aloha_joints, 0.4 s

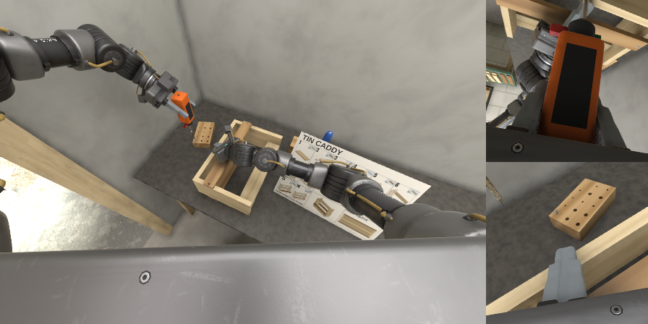R joints 42 10 -73 85 -8 -42 -126, 588 95 147, 63 54 -56, 64 -76 0, 0. L joints 100 31 -123 70 -31 61 45, 599 172 341, -25 -73 -64, 94 -33 1, 42. Torso joints 865. Base. Camera 118 -2 766, 53 -2 -85, -3 -100 0
[1.753, 0.536, -2.152, 1.225, -0.542, 1.068, 0.791, 0.38, 0.725, 0.177, -1.280, 1.487, -0.132, -0.737, -2.198, 0.00, 0.865, 0.000, 0.000, 0.000]

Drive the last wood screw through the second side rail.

[1.547, 0.562, -1.975, 1.018, -0.449, 0.783, 1.065, 0.29, 0.725, 0.175, -1.278, 1.482, -0.142, -0.740, -2.194, 0.00, 0.863, 0.000, 0.000, 0.000]
